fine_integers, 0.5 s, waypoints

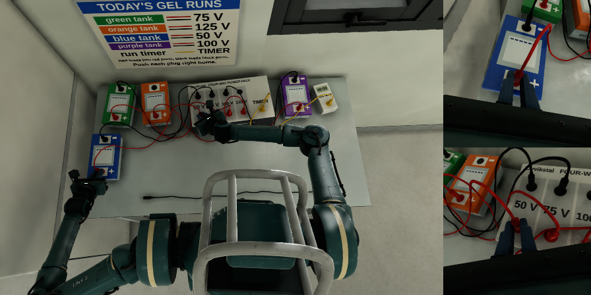R 540 119 119, 61 39 -69, 54 -84 0, 12. L 325 522 98, 72 2 -69, 2 -100 -1, 12. Base. Camera 60 59 1193, 30 -1 -95, -4 -100 0
53957,11889,11879,-25972,-7529,-11012,1198,32497,52213,9824,-28738,-249,-12248,1188,0,0,0

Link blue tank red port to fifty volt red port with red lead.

53888,11915,10634,-26028,-7531,-10953,0,32488,52208,8627,-28794,-265,-12162,0,-5,-4,-2
